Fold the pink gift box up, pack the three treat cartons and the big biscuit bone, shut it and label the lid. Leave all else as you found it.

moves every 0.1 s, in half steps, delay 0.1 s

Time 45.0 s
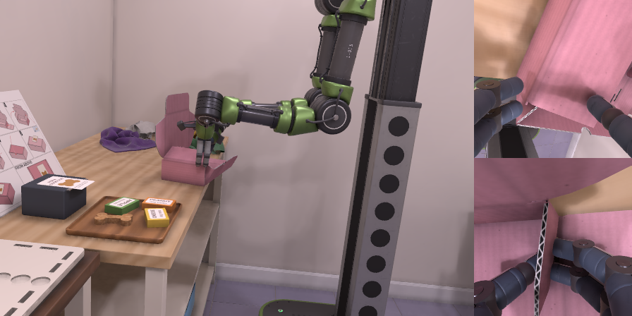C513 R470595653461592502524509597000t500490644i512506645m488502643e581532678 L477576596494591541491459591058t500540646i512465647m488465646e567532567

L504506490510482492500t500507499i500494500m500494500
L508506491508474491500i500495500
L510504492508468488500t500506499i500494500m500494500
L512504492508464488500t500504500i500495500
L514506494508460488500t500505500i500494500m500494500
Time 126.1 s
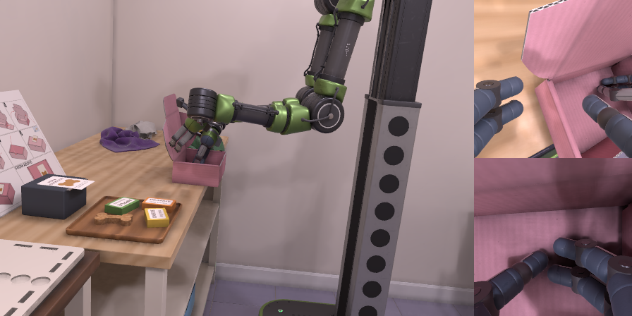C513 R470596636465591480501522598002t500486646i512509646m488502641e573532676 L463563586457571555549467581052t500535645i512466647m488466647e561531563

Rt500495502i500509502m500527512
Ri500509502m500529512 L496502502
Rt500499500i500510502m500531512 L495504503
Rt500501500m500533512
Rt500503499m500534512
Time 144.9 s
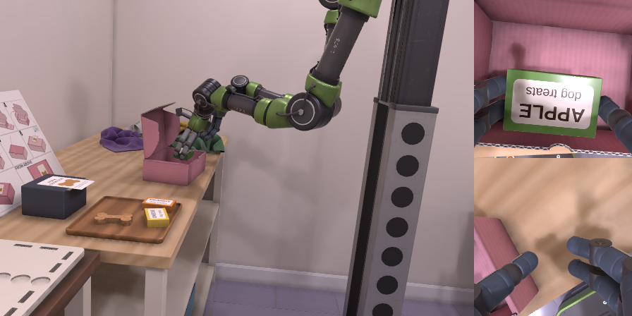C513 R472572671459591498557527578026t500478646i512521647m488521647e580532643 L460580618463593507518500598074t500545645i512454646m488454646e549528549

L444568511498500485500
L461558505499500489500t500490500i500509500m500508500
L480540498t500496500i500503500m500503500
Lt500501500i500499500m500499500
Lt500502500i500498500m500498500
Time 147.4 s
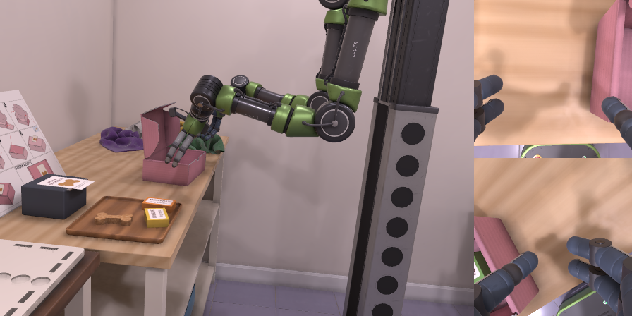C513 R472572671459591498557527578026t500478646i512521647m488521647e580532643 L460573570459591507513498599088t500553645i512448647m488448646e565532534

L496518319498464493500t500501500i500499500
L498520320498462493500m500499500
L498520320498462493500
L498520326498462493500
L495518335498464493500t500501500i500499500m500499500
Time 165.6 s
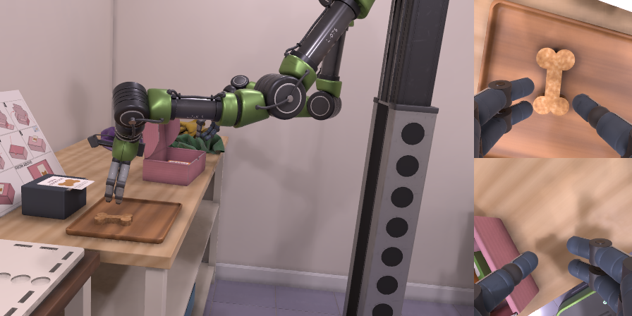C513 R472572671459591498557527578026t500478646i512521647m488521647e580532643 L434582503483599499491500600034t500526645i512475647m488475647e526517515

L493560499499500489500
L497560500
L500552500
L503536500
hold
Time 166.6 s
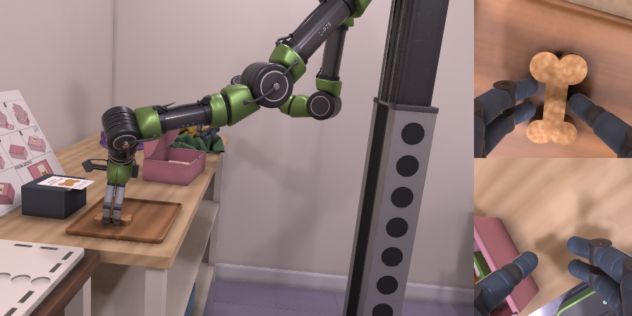C513 R472572671459591498557527578026t500478646i512521647m488521647e580532643 L433595503489599499492500600025t500521645i512480647m488479647e517511513

Lt500489496i500509497m500509497
Lt500490497
L501496501m500506499
L503482500501500501500
L504466501500500503500
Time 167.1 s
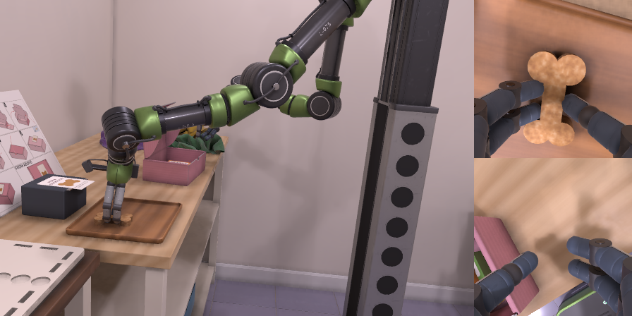C513 R472572671459591498557527578026t500478646i512521647m488521647e580532643 L432595503489599499492500600015t500516644i512484645m488483645e517511513

L504452501500500506500m500506498
L504450501
L504460501499500504500
hold
hold
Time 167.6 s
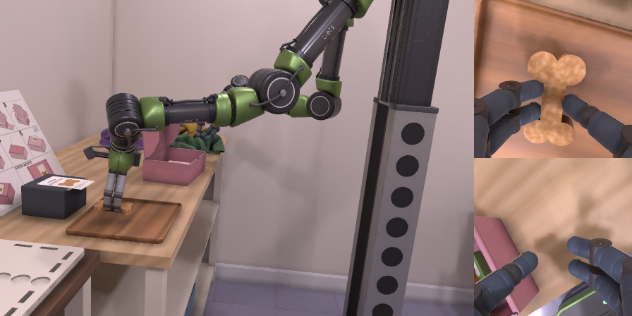C513 R472572671459591498557527578026t500478646i512521647m488521647e580532643 L433587503486599499491500600015t500516644i512484645m488484645e522515514

hold
hold
hold
L510494525500502503500
L521488554500506506500
L536482594502510510500
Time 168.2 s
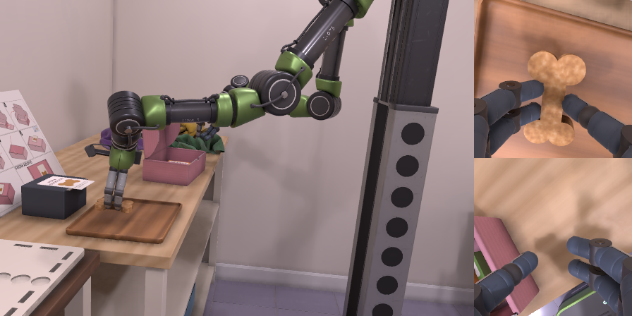C513 R472572671459591498557527578026t500478646i512521647m488521647e580532643 L433586504485599499492500600015t500516644i512484645m488484645e523515514

L548476624502512513500
L559472647501516514500
L564470659502516515500
L565468666501518517500
L567468668501518517500
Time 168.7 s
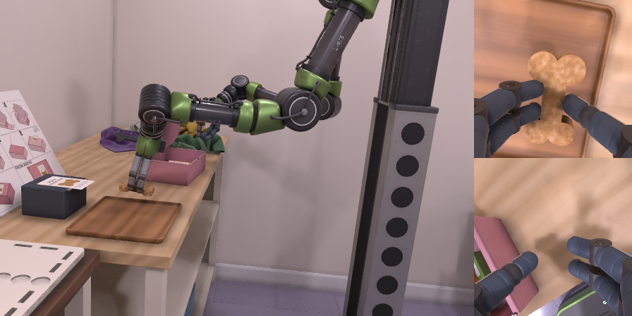C513 R472572671459591498557527578026t500478646i512521647m488521647e580532643 L443582530477597501501500600015t500516644i512484645m488484645e538525525

L567468671501518517500
L566468669502518515500
L564470671502518515500
L559474671504516514500
L550480674503512511500
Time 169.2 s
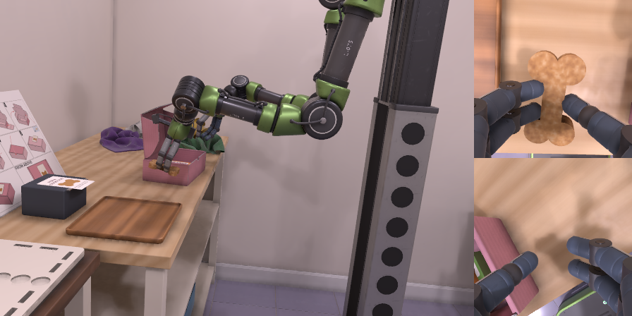C513 R472572671459591498557527578026t500478646i512521647m488521647e580532643 L455576563467594504513500599015t500516644i512484645m488484645e556531534

L538486676502508507500
L528492681
L520496682
L513506673501502496500
L506516658501502490500
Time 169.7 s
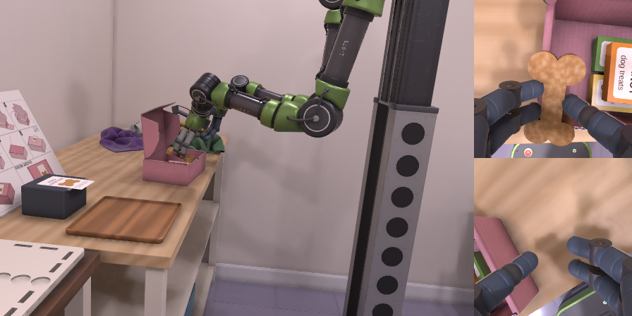C513 R472572671459591498557527578026t500478646i512521647m488521647e580532643 L461574599463593505517501598015t500516644i512484645m488484645e557531540

L492532625499500480500
L478546590497500473500
L467552554496500469500
R498496496 L463548529497500470500t500495499i500504499m500504499
R480482493500496497500 L472532510497500479500t500498500i500502500m500501500
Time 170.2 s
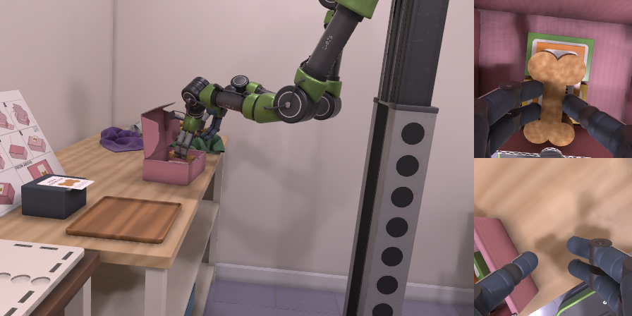C513 R472572671459591498557527578026t500478646i512521647m488521647e580532643 L459582620477597503518501598015t500516644i512484645m488484645e542525553

R457464488501490493500 L487512502501500490500t500501500i500499500m500499500
R424440483502482489500 L514484494502500507500t500502500i500498500m500498500
R397422477503476484500 L535458485505502521500t500499500i500500499m500501500
R373414474500472482500 L546436452506504535500t500500499i500499500m500499500
R358412472497468479500 L544426416509506543500t500504500i500495500m500496500
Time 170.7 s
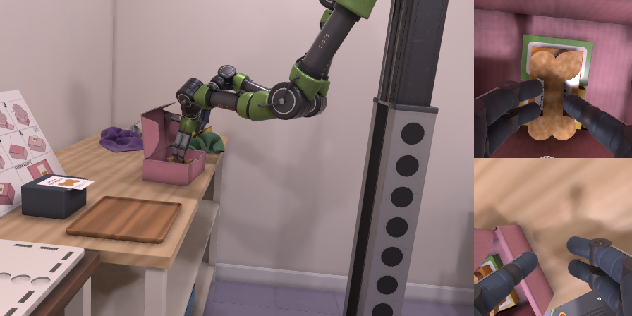C513 R460564669466594496551523583026t500478646i512521647m488521647e569531648 L459581620478597504518500598017t500517644i512483645m488483646e539523555

R350416470496466478500 L527442371509512541500t500507501i500494501m500494501
R352422461493464478500 L508464338509518532500
R370438432495468479500 L488482322508524526500t500505501i500496501m500496501
R397456399496474483500 L472488324510530528500t500506501i500495501m500495501
R426474369496480486500 L442486364512542535500i500495500m500495500
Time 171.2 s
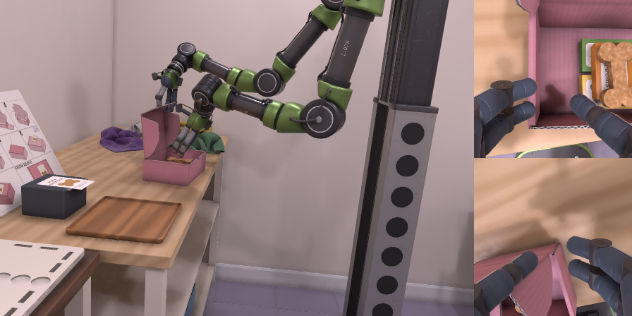C513 R432550661482598486534519592026t500478646i512521647m488521647e532517659 L461572594457589514529499596031t500524645i512477646m488477647e559531539

R450484355498484490500 L412478413515552543500t500504500i500496500m500496500
R467492354500488492500 L389474459517560550500t500504500i500496500m500496500
R476498363500490494500 L379470488517562550500i500497500m500497500
R488502382498494496500 L391468510515556546500
R502506402 L412468523512548540500
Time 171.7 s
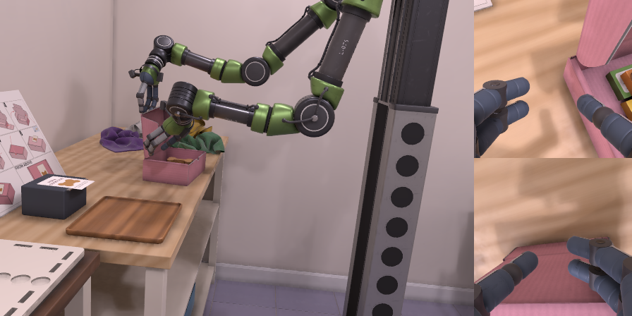C513 R422548633491598485526517595026t500478646i512521647m488521647e518508651 L442568581443571542561503579043t500531645i512471647m488471647e551530535

R508504437 L446474521510532528500
R509502466
hold
R505498497
R503498500
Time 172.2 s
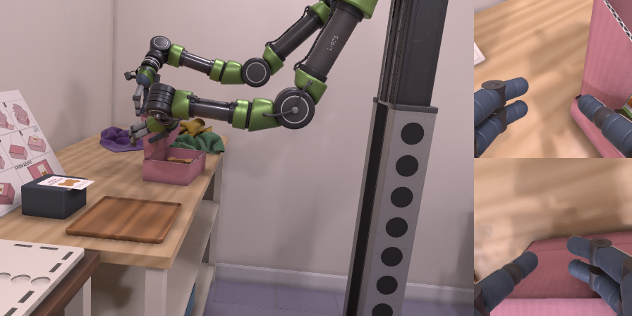C513 R423549623492598484525518595026t500478646i512521647m488521647e518509645 L433564584442560556574509567044t500531645i512470647m488470647e538526535

hold
hold
hold
R510498498 L505498512
R520498496 L510500525
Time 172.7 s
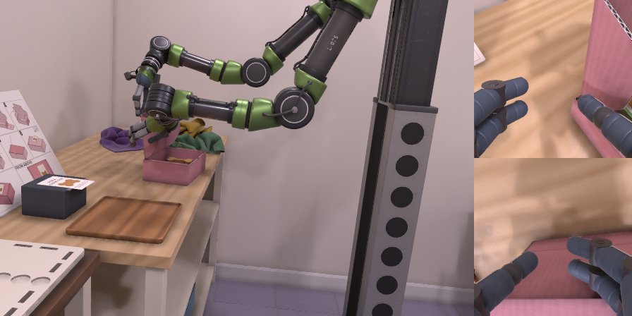C513 R423549623492598484525518595026t500478646i512521647m488521647e518509645 L432564584442560555573509567044t500531645i512470647m488470647e538525535

R536496492500500503500 L519504530
R553494489503500505500 L528508528
R566498487502500510500 L533514517
R574504486503500511500 L534520507
R577512486504500514500 L535526500t500501500
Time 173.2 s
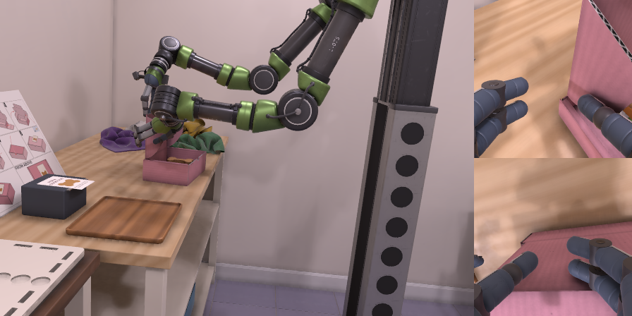C513 R430548621488598485525518595026t500478646i512521647m488521647e525514644 L436566589442560555573509567044t500531645i512470647m488470647e541527536

R576520487502500515500m500501499 L532530497
R570528488502500518500 L529532494
R560532490502500518500 L525534496
R552534490504500517500 L520530496
R542532492502500515500 L516528491
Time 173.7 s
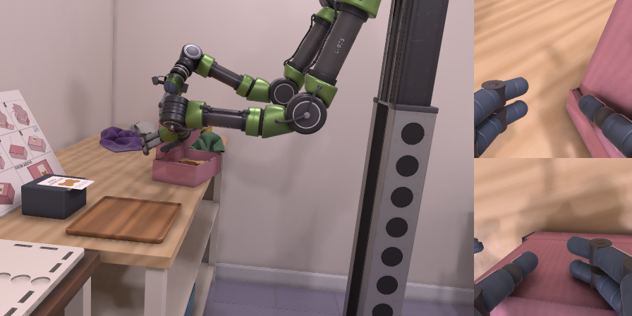C513 R444553619477596487523519596026t500478646i512521647m488522646e542524643 L442572588442560555573509567044t500532645i512470647m488470647e546528536

R529522494 L517516472499500501500
R515512498 L526506453496500507500t500501500i500498500m500498500
R507504498500500503500m500499501 L558500445482496526500
L595498445466492550500t500502500i500497500m500497500
L628498456450488571500i500498500m500498500
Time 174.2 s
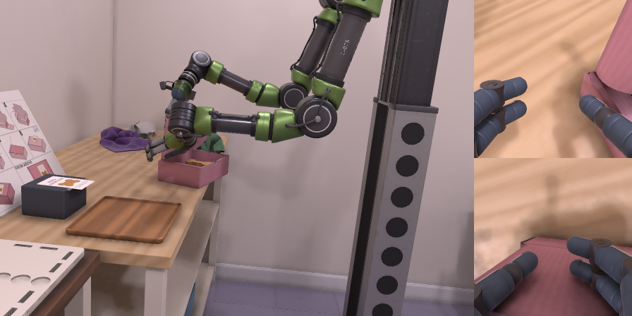C513 R447557618472595487522519596026t500478646i512521647m488522647e551528643 L447575582438558552572517567047t500532645i512469647m488469647e553530534

L644496471441486584500t500503500i500497500m500497500
R504496501 L637498497439486585500i500498500m500498500
L620502522441486584500t500501500i500499500m500499500
L594504542449490575500t500502500i500498500m500498500
L569504552459492563500
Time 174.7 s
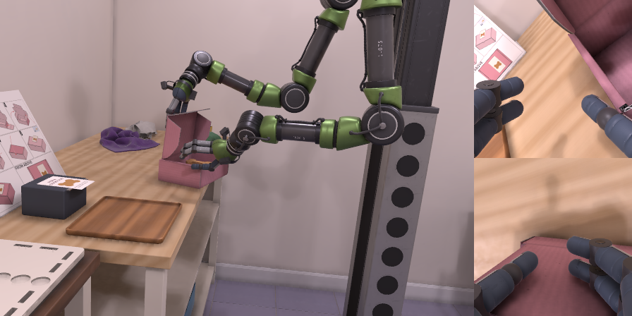C513 R448556618472595487521519596026t500478646i512521647m488521647e551528643 L472576578409532526541573554051t500534645i512466647m488466647e593530527

Rm500500499 L553502558469496553500t500503500
L544502561473498545500
L542504562474498541500t500504500i500498500m500498500
L536506570471496544500
L531508579470494548500
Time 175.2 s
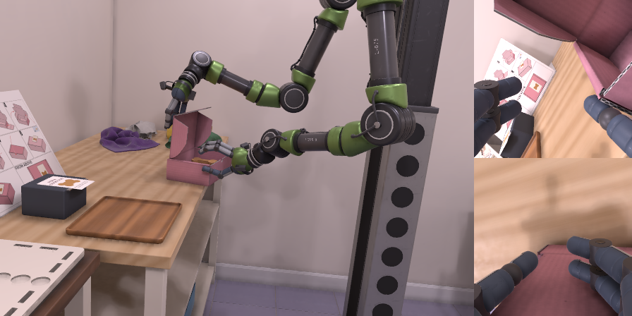C513 R448556618472595487521519596026t500478646i512521647m488521646e551528643 L481577589402505518511593536056t500537645i512464646m488464647e592529515

L520508591469494550500t500504501
L508506602470494551500i500499500m500499500
L497504605470494548500t500504501i500498500m500498500
Rm500500501 L490502601474494544500
L490502585478494537500t500502500i500499500m500499500
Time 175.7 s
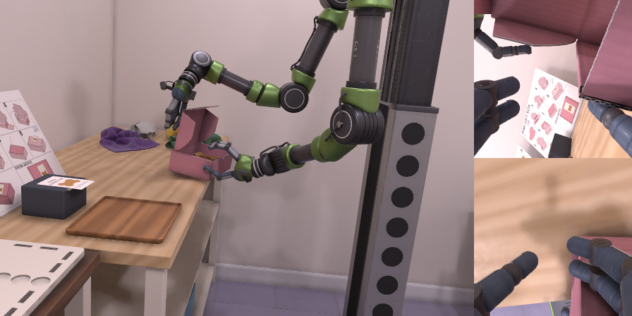C513 R448557618472595487521519596026t500478646i512521647m488521646e551528643 L484579607404476516479597515061t500541646i512462646m488462647e577532526

L493500556
Lt500500499
L500498508
L501498501499500501500t500498499
hold
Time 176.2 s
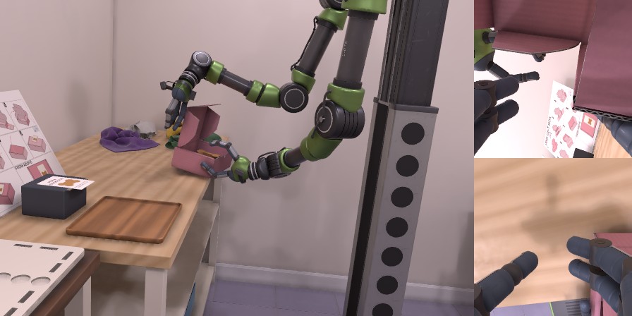C513 R448557618472595487521519596026t500478646i512521647m488521647e551528643 L483579616408466517466594507062t500541645i512462646m488462647e570532541

hold
hold
hold
Rm500500499
R492498500 L511498491t500499501
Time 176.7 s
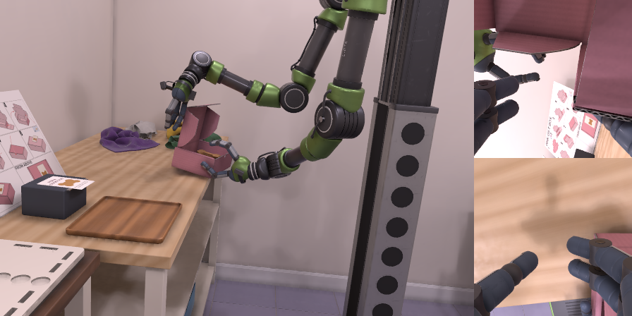C513 R448557618472595487522519596026t500478646i512521647m488521647e551528643 L483579616408465517466594506061t500540645i512462646m488462647e570532541

R475496501m500501499 L526498480
R456494504t500497500i500503500m500505500 L552498475
R442490507 L580496477
R427484515t500495500i500506500m500508500 L592498505500506500500
R411476525t500496500m500507500 L585498549500512500500
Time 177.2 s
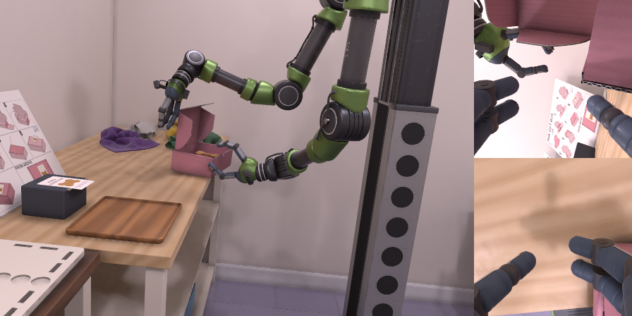C513 R441556619472595487522519596031t500475646i512523647m488524646e546526643 L491578613408466517466594506060t500539646i512462646m488462647e572532536

R406470542507494495500t500494500i500506500m500509500 L567498593500518500500
R413468567518484489500m500504501 L552500622501520501500
R437470588529476483500t500494500i500506500m500503501 L535500628500518500500
R464472600537468477500m500501500 L521500621500514500500
R485474597540466477500t500494500i500506500m500504500 L501498598
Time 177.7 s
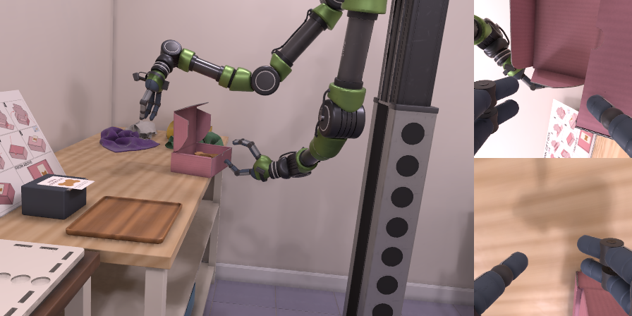C513 R424551630479598494514509599047t500468646i512531647m488532647e526515645 L503579632410465527467594510060t500539646i512462646m488462647e571532544

R498476587537468477500t500496500 L482498567
R502482564529474483500t500494500i500506500m500506500 L468498541
R503488538518484489500m500504500 L456498525
R502494515t500494500i500506500m500506500 L449498518
Rm500504500 L446498518
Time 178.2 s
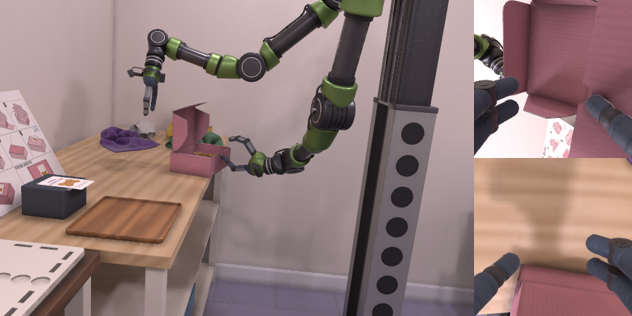C513 R424548645490599511496488599060t500461646i512538647m488538647e514505649 L498579644411466529467594511060t500539646i512462646m488462647e568529558

R501498499501500499500t500494500i500506500m500506500 L444498517
R501498499t500496500 L444498517t500501499
Rt500495500i500506500m500506500 L446498516
L446498516
L455498514t500501500
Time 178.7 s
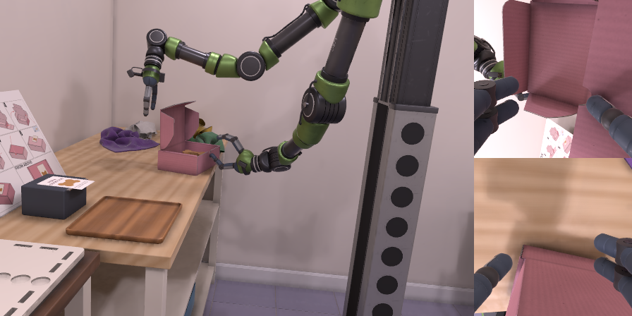C513 R424548646491599512495487599074t500454646i512545647m488545647e513504649 L487579648411465529467594511060t500539645i512462646m488462647e563526566

L471498506
hold
L496498499
Lt500501501
hold
Rt500499500
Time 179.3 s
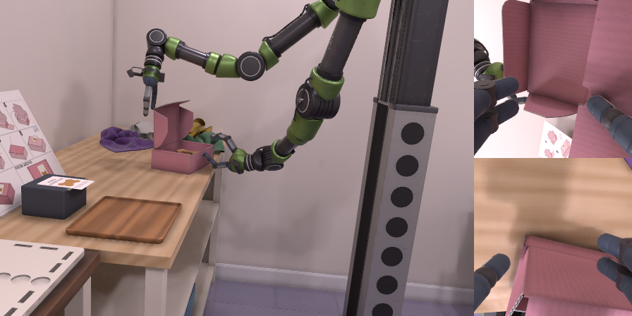C513 R424548646491599512495487599077t500452646i512547647m488547647e513504649 L482579649411466529468594511060t500539645i512462646m488462647e560523570

hold
hold
R504496496
hold
hold
R503498497
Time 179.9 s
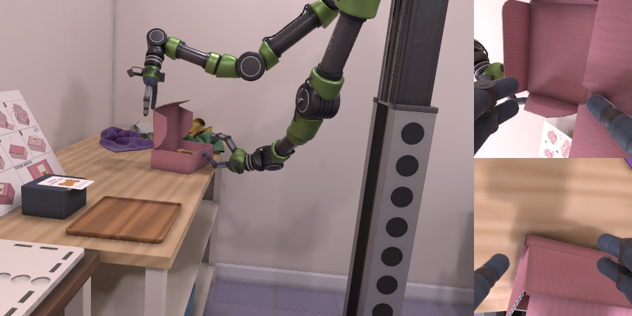C513 R424548645491599512495487599078t500452646i512547647m488547647e513504649 L482579649411466529468594511061t500540646i512462646m488462647e560523571

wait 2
R510500504501500501500t500498500i500503500m500503500 Lt500500499
R522502509502500504500t500496500i500505500m500505500
R533506511m500504500
R540506509503500505500
R545508503502498507500
